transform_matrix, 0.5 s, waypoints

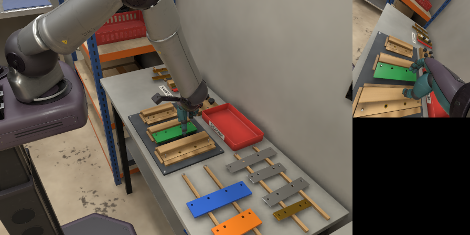R 452 -50 922, 0 0 -100, 39 92 0, 56, tips 15 11 124, 24 83 126, 7 83 126, -10 40 66, -21 39 59. Base. Camera 76 -731 1552, 36 71 -61, 89 -46 0
matrix: -0.920 0.392 -0.005 0.452 0.392 0.920 -0.003 -0.050 0.003 -0.005 -1.000 0.922; gripper: 0.056; thumb: 0.015 0.011 0.124; index: 0.024 0.083 0.126; middle: 0.007 0.083 0.126; ring: -0.010 0.040 0.066; little: -0.021 0.039 0.059
base: 0.000 0.000 0.000

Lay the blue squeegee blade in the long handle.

matrix: -0.496 0.868 -0.005 0.445 0.868 0.496 0.000 -0.124 0.002 -0.004 -1.000 0.922; gripper: 0.057; thumb: 0.014 0.011 0.124; index: 0.024 0.083 0.125; little: -0.021 0.040 0.059
